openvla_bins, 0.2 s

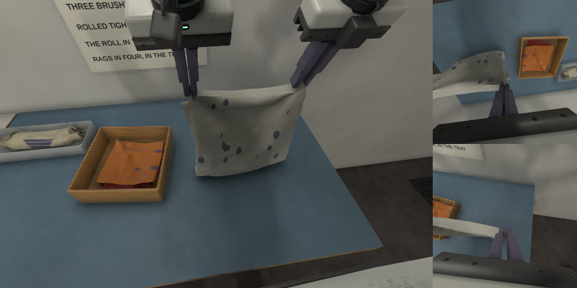R 178 -136 408, -6 35 94, 99 -10 10, 10. L -53 -113 387, -5 35 93, -99 10 -9, 2. Base. Head -10 50. Camera 520, 0 -64 -76

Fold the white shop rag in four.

129 145 127 119 128 128 15 129 146 127 119 130 127 7 128 128 128 128 128
